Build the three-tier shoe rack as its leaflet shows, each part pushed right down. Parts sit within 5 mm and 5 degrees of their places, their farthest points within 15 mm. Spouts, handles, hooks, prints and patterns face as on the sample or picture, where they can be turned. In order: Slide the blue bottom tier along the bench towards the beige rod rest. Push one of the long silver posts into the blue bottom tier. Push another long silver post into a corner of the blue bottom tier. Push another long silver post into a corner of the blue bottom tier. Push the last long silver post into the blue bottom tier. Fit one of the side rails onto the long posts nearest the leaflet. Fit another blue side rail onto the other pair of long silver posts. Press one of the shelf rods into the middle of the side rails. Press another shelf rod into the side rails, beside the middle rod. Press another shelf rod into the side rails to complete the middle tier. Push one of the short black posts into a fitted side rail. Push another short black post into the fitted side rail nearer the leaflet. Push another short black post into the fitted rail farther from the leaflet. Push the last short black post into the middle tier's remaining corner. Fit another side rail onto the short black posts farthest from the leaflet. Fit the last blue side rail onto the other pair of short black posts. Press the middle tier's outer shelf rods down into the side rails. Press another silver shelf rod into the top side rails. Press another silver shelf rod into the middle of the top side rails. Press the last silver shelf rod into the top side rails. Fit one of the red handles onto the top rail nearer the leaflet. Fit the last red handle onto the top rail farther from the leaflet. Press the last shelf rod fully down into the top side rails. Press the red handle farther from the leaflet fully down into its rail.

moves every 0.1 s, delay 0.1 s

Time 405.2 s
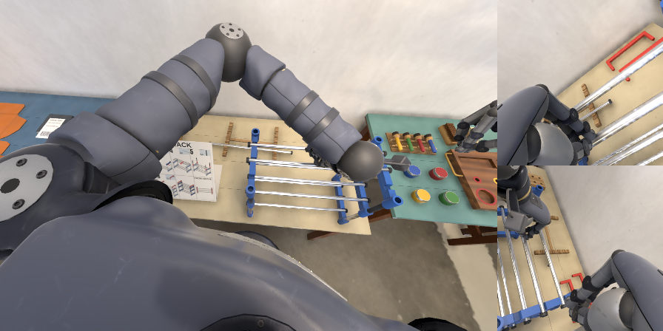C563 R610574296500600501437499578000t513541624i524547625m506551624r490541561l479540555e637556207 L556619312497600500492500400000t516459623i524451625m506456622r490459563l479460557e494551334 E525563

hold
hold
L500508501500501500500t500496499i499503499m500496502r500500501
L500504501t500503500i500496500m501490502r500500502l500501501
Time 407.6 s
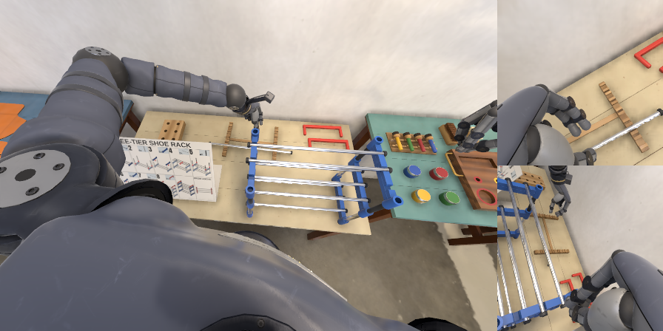C564 R610574296500600501437499578000t513541624i524547625m506551624r490541561l479540555e637555207 L512649370523595478481483403022t515471624i524435625m506435626r490460566l479461560e424563337 E525563

L489558515501499512500e530525502
L491557515500500513500e536525501
L493551513500501514500e539523500
L494544510499501513500
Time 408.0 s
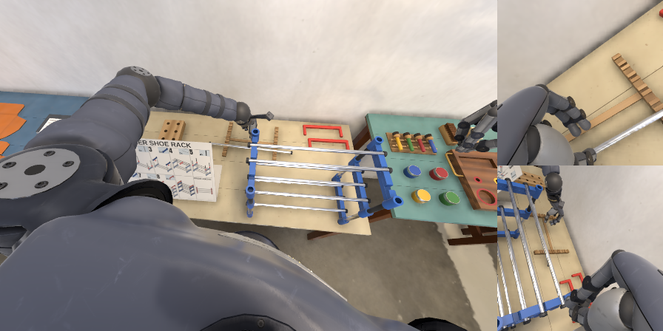C564 R610574296500600501437499578000t513541624i524547625m506551624r490541561l479540555e637555207 L507674377506598479484480403022t515471624i524435625m506435626r490460566l479461560e438574338 E525563

L496535505499501508500
L497527501
L498515499
L499505499
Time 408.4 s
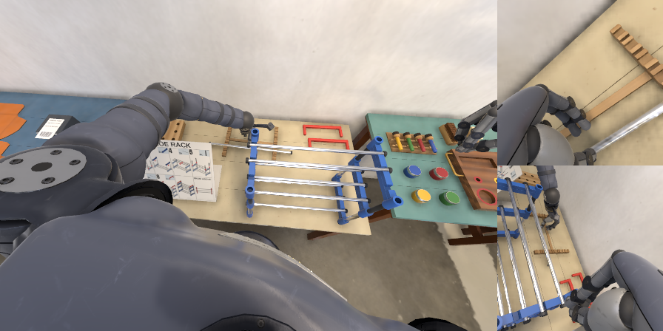C564 R610574296500600501437499578000t513541624i524547625m506551624r490541561l479540555e637555207 L505689378496597477485477404022t515471624i524435625m506435626r490460566l479461560e449583336 E525563

hold
hold
L501507498
L501514496501499500500
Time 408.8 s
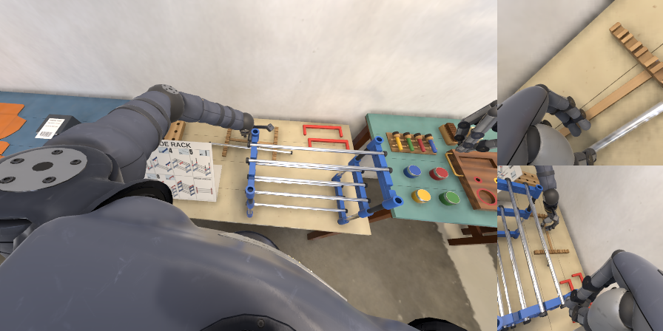C564 R610574296500600501437499578000t513541624i524547625m506551624r490541561l479540555e637555207 L505689378496597478485478404022t515471624i524435625m506435626r490460566l479461560e450584335 E525563

L500516496
L500513497
L500511497
L499510498
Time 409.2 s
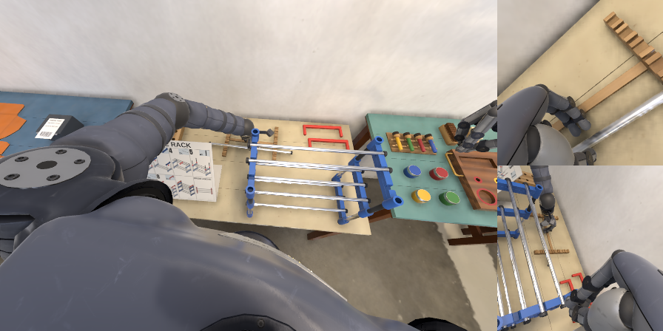C564 R610574296500600501437499578000t513541624i524547625m506551624r490541561l479540555e637555207 L506696376497598478486478403022t515471624i524435625m506435626r490460566l479461560e452588333 E525563

L499506499
L500502499
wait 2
Lt500495500i500505500m500506500
hold
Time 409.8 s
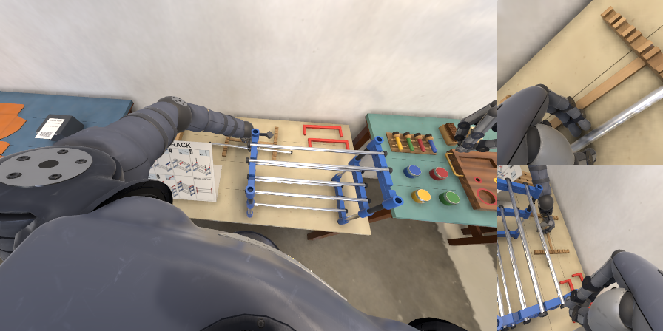C564 R610574296500600501437499578000t513541624i524547625m506551624r490541561l479540555e637555207 L505698376497598478486478403022t515471624i524435625m506435626r490460566l479461560e453590332 E525563

Ri501503500 Lt500495500i500505500m500506500
Lt500495500i500505500m500506500
Li500505500m500506500
Lt500501500i500506500m500501499
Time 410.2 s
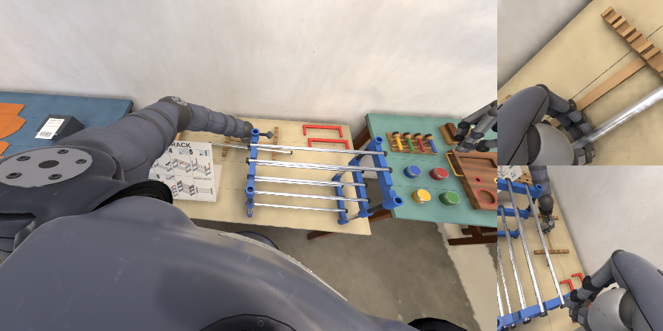C564 R610574296500600501437499578000t513541624i524547625m506551624r490541561l479540555e637555207 L505698376497598479486478403010t515466625i524441626m506441626r490460566l479461560e453590332 E525563

Lt500495498i500502499m500503498
Lt501489497i499502499m500504498r500500498l500500498
Lt501485496i499503498m500505498r500500497
Lt501486496i499505498m499506498r500500497l501500497
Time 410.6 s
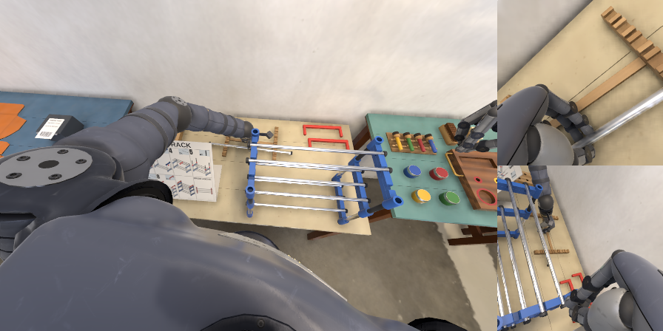C564 R610574296500600501437499578000t513541624i524547625m506551624r490541561l479540555e637555207 L505698376497598479486478403008t515466625i524443626m507443626r490460565l478461559e453590332 E525563

Lm499506497r500500497
Lt501488496m499507497r500500497l501499498
Lr500500497l501500498
Lm500506497r500500497l500500498
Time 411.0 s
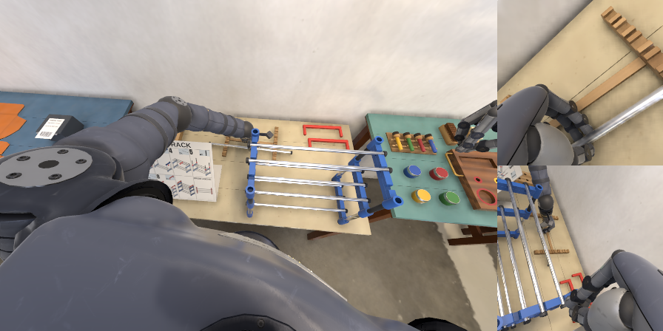C564 R610574296500600501437499578000t513541624i524547625m506551624r490541561l479540555e637555207 L505698376497598479486478403007t515465625i524443626m506443626r490460561l479460556e453590332 E525563

hold
L500493500r500499497l500500498e498492505
L500479500
L500466500499502501500l500499498
